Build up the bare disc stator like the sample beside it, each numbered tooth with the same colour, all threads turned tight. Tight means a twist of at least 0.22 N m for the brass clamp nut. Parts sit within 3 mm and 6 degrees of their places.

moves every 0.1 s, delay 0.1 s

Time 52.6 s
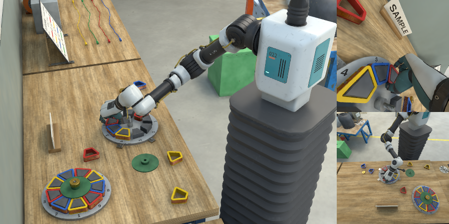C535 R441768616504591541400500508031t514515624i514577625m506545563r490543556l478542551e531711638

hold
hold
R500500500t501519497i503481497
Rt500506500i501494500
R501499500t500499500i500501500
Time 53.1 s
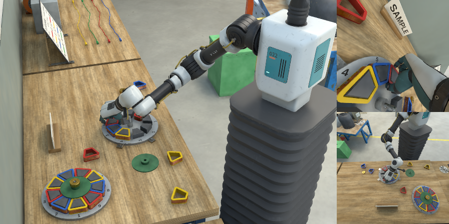C535 R441768616503591541400500508032t514514624i514577625m506545563r490543556l478542551e531711638

R501495500t500497500i499504500
R500481498499501501500t500495500i499505500m500500501r500500501
R498466494498504504500t500490500i500511500m500499505r500499502l500500503
R495466483496511512500t501492500i501508500m500498507r500498506l500499504
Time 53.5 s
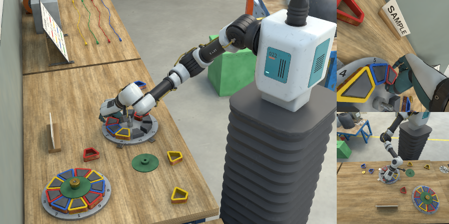C535 R440761615502592540401498510041t514508624i514584626m506544564r490542557l478542552e529707642

R491477471492519520500t501496500m500499507r500499504l501497504
R488488461487525525500t501500500m500500506r500497504l501498505
R486493456483528526500m500501504r500498503l500500503
R485498454479529524500r500499503l500500503
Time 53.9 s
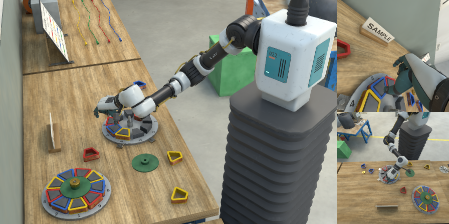C535 R435755601484595526413474542047t515505624i515589625m506543573r490539562l478539557e531719625

R485503452475529521500m500500502r500500502
R485507451472528517500m500500501r500500502
R485511451470527513500r500500502l501500501
R486513453470526508500r500501501
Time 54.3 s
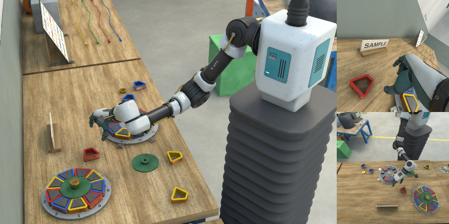C535 R429757584468595504441476577046t515505624i515589625m506543574r490539565l478539559e530725606

R488512458474522503500r500501501
R493507474484514501500
R498502490493506500500
hold
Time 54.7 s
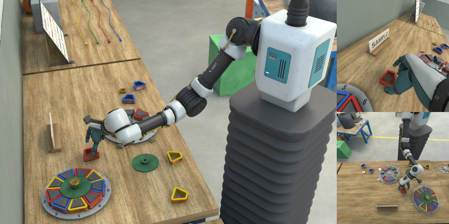C535 R424762569462591485464500593046t515505624i515589625m506544574r490540566l479539560e525723588

hold
hold
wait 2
R502498500
hold
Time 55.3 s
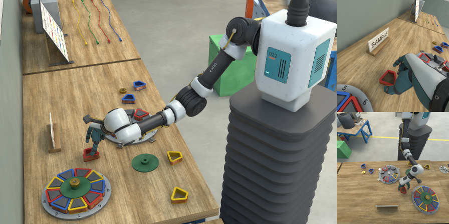C535 R424762569462591485464500593046t515505624i515589625m506544574r490540566l479539560e525723588

hold
hold
R500508501500498500500t500504500i500496500
R499518502501497500500
R500521503501497500500t501500500i500499500
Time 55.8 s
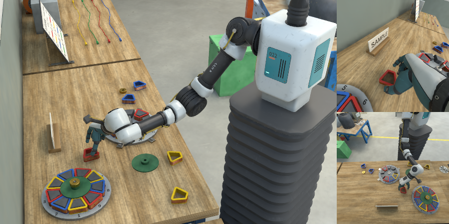C535 R424763569462591485463500593046t515505624i515588625m506544574r490540566l479539560e525723589

R500515501t501507500i501493500m500500499r500500499l500500499
R501507500t500502500i500499500m500500501r500500501l500499500
Rt500506500i501494500m500500499r500500499l500500499
Rt500499500i500502500m500500501r500500501l500500501
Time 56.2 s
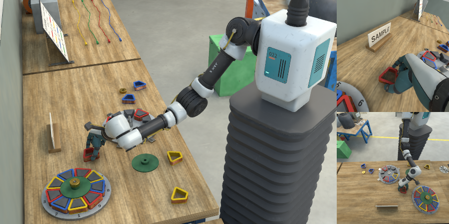C535 R424770570462591484461500592037t516511625i515582625m506544574r490540565l479539559e525723588

hold
Rt500498500
Rt500504500i500495500
Ri500495500
hold
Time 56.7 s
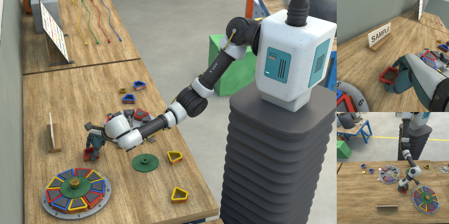C535 R424770570462591484461500592038t515510625i515583626m506544575r490540566l478539560e525723588

Rt500499500i500495500
Rt500508499i500491499m500500499r500500499l501500499
Rt501518497i502482497m500500497r500500497l501500497
Rt502528494i503476494
Rm500500497r500500497
